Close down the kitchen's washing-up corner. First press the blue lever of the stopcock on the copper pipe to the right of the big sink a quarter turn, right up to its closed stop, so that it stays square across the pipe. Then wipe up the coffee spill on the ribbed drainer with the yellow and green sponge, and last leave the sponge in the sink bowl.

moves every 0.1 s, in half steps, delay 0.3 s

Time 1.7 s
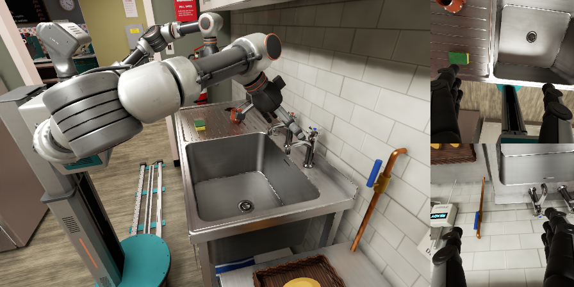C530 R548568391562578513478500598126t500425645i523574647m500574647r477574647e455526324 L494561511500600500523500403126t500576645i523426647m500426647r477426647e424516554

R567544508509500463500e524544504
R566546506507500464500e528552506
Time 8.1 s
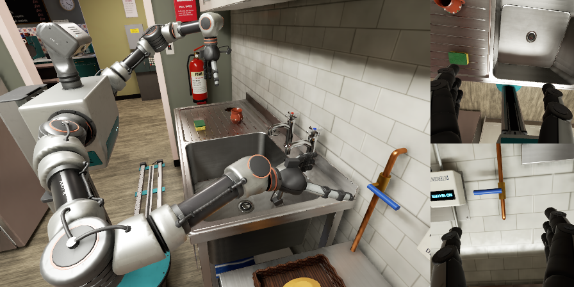C530 R567594362597517518481500598126t500424645i523574647m500574647r477574647e443579304 L495561510500600500522500402126t500576645i523426647m500426647r477426647e425517555

B497545439
B495550432
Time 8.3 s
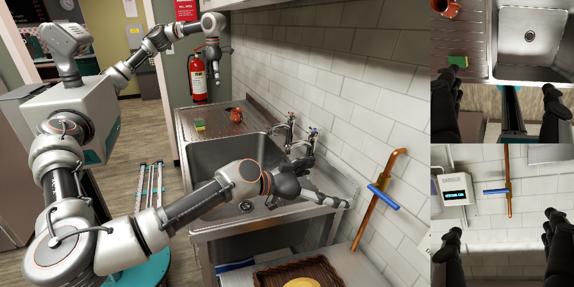C530 R561594356598517513487500599126t500424645i523574647m500574647r477574647e436579305 L497560508500600500516500401126t500576645i523426647m500426647r477426647e429517556

B492553428
B488554426
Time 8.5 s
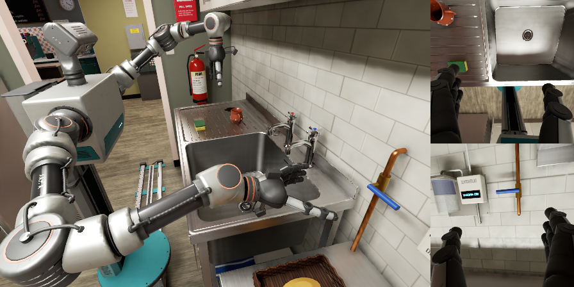C530 R551594348598517505495500600126t500424645i523574647m500574647r477574647e423579307 L501561505500600500508500400126t500576645i523426647m500426647r477426647e436517558

B485553426
B484550428
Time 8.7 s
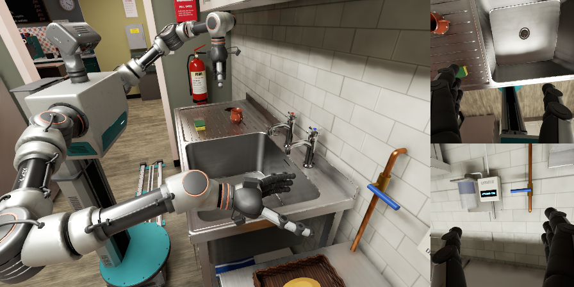C530 R536594339598517494506500600126t500424645i523574647m500574647r477574647e405579311 L503561500500600500497500400126t500576645i523426647m500426647r477426647e444517560

B482545433
B481539439
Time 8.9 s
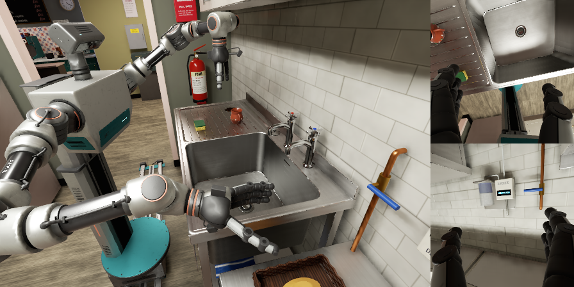C530 R513594329596517480520500598126t500424645i523574647m500574647r477574647e374579323 L503561494500600500482500402126t500576645i523426647m500426647r477426647e456517561

B483533448
B485526458
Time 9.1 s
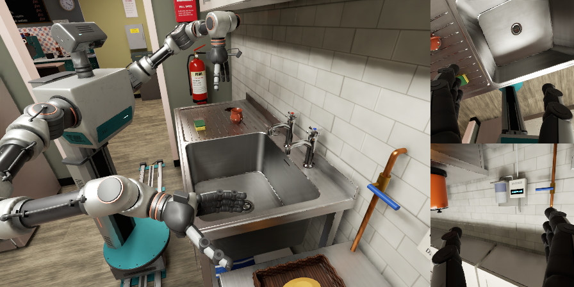C530 R493594324594517470531500595126t500424645i523574647m500574647r477574647e355579332 L501561489500600500472500404126t500576645i523426647m500426647r477426647e461517560

B488519469
B492511481
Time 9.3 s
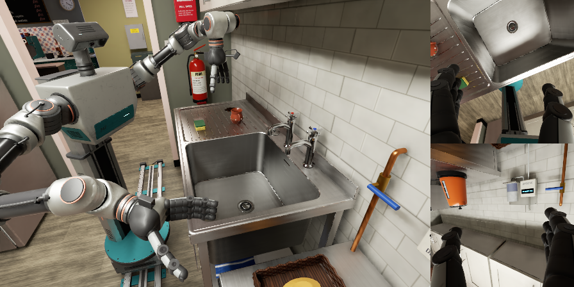C530 R476594321591517462539500592126t500424645i523574647m500574647r477574647e340579341 L498560484500600500464500407126t500576645i523426647m500426647r477426647e465517559

hold
hold
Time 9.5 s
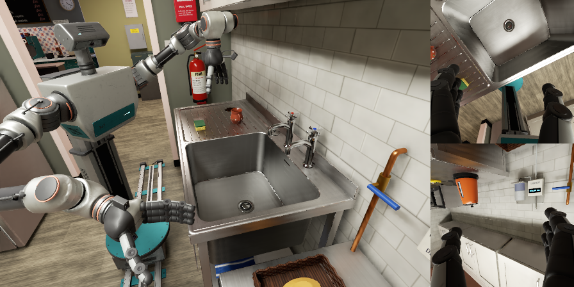C530 R466593320589517457543500590126t500424645i523574647m500574647r477574647e331579346 L496560482500600500459500409126t500576645i523426647m500426647r477426647e467517558

R502504496
hold
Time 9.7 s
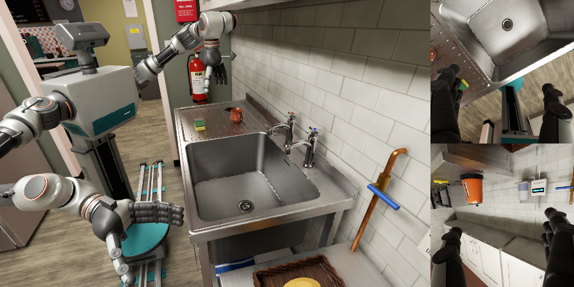C530 R463593319588517456545500590126t500424645i523574647m500574647r477574647e328579348 L495560481500600500458500409126t500576645i523426647m500426647r477426647e467517558

hold
hold
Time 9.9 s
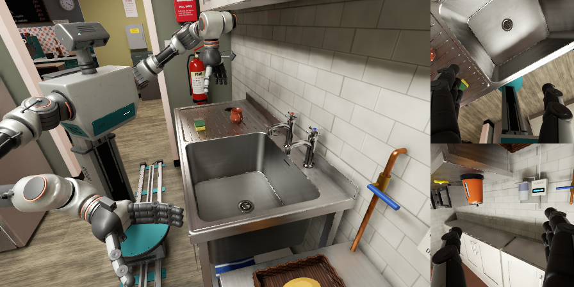C530 R464594318588517456544500590126t500424645i523574647m500574647r477574647e329579348 L496561480500600500458500409126t500576645i523426647m500426647r477426647e467517558

hold
hold
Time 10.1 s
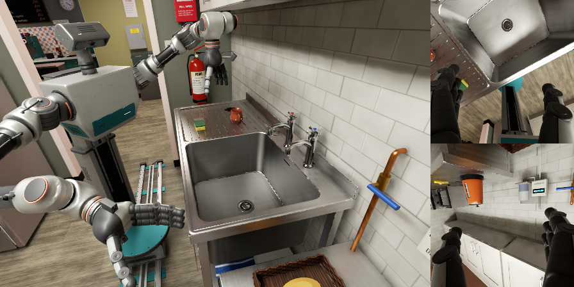C530 R464594319588517456544500590126t500424645i523574647m500574647r477574647e329579348 L496561480500600500458500409126t500576645i523426647m500426647r477426647e467517558

L500502500t500499500i500501500m500501500r500501500
L496510514500504500500t500494500i500506500m500506500r500506500
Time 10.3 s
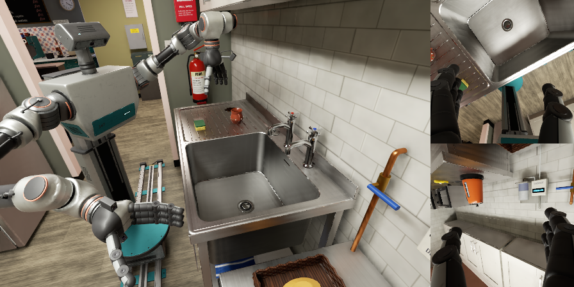C530 R464594319588517456544500590126t500424645i523574647m500574647r477574647e329579348 L496561481500600500458500409126t500576645i523426647m500426647r477426647e467517558

L491520527500508500500t500488500i500512500m500512500r500512500
L485536548500514500500t500488500i500511500m500512500r500512500
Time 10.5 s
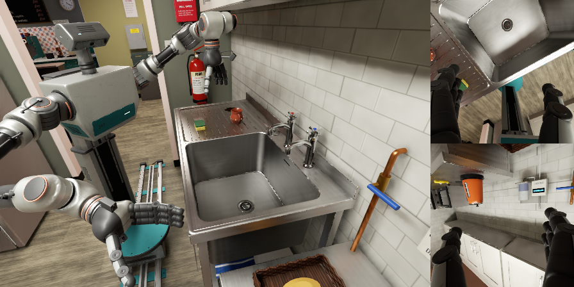C530 R464594319588517456544500590126t500424645i523574647m500574647r477574647e329579348 L496561481500600500458500409126t500576645i523426647m500426647r477426647e467517558

L480548565500520500500t500490500i500511500m500511500r500511500
L474556574500524500500t500493500i500511500m500511500r500511500
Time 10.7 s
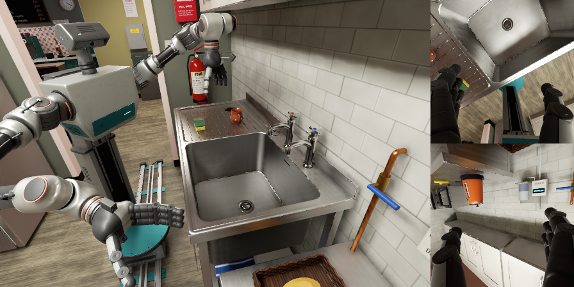C530 R464594319588517456544500590126t500424645i523574647m500574647r477574647e329579348 L495562483500600500456500410125t500572645i523430647m500430647r477430647e467517559

L474560580500526500500t500494500i500510500m500509500r500509500
L473562582501526502500t500494500i500504500m500504500r500504500
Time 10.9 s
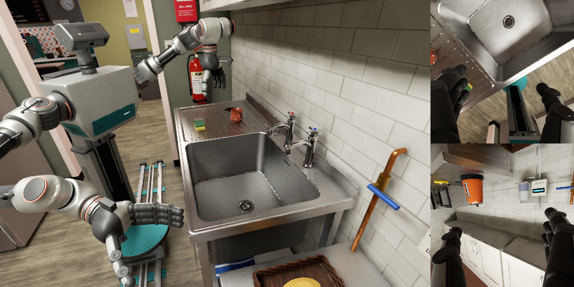C530 R464594319588517456544500590126t500424645i523574647m500574647r477574647e329579348 L493567489500600500451500413108t500564645i523438647m500438647r477438647e468519565

L472562581501526502500t500493500i500503500m500503500r500503500e489534586
L472564581501526502500t500501500e485536584
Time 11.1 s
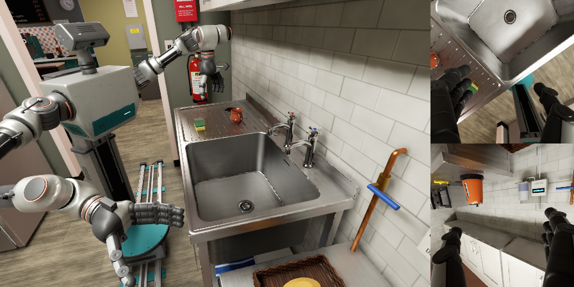C530 R464594319588517456544500590126t500424645i523574647m500574647r477574647e329579348 L490573497501600500442501418099t500561646i523444647m500445647r477445647e469522575

L472564581501526502500t500490501i500508500m500508500r500508500e482544583
L473562582501526502500t500499499i500501500m500501500r500501500e478550584
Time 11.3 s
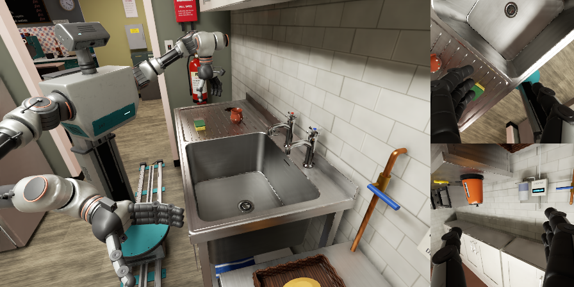C530 R464594319588517456544500590126t500424645i523574647m500574647r477574647e329579348 L487582508501600500433501426092t500557646i523447647m500447647r477447647e467528590

L473562582501526502500t500494500i500502500m500502500r500502500e472550581
L472564581501526502500t500500499i500497500m500497500r500497500e467550577
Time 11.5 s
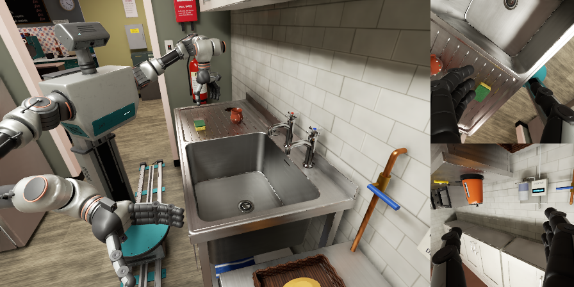C530 R464594319588517456544500590126t500424645i523574647m500574647r477574647e329579348 L483589518501600500425501433089t500556646i523449647m500449647r477449647e465533599

L472564581501524502500e460552578
L472562581500524500500e453554576
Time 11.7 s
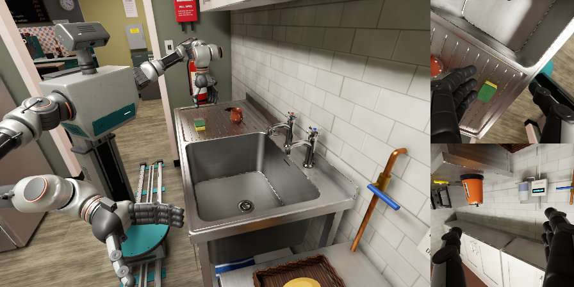C530 R464594319588517456544500590126t500424645i523574647m500574647r477574647e329579348 L481595525501600500420500439084t500553646i523451647m500451647r477451647e464536604

L473562582500526500500
L473562582501526502500
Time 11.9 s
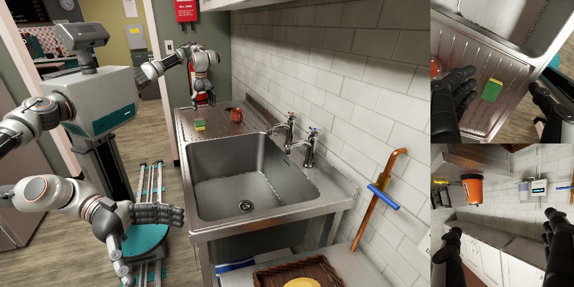C530 R464594319588517456544500590126t500424645i523574647m500574647r477574647e329579348 L477604536500600500414500449085t500552646i523450647m500450647r477450647e458544617

L472562581501526502500
L474558574500524500500
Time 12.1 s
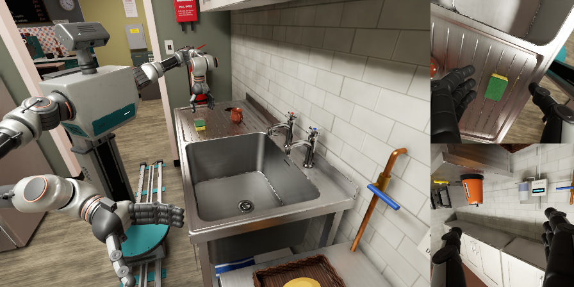C530 R464594319588517456544500590126t500424645i523574647m500574647r477574647e329579348 L475609543501600499410500456086t500553645i523449647m500449647r477449647e455548621

L477550564502520499500
L485536548503514500500
